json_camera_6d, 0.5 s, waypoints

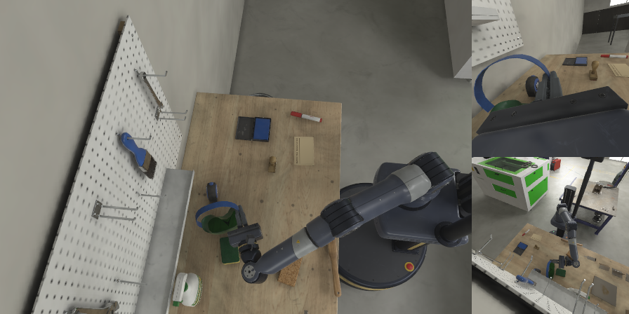R 10 186 1295, -23 -85 46, 94 -31 -10, 3. Camera 2298, -7 -40 -91
{"arm": {"position": [0.010, 0.186, 1.295], "rotation": [-0.233, -0.414, -0.880, 0.944, -0.312, -0.103], "gripper": 0.003}}

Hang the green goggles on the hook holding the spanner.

{"arm": {"position": [-0.008, 0.063, 1.163], "rotation": [-0.191, -0.440, -0.878, 0.705, -0.683, 0.189], "gripper": 0.000}}
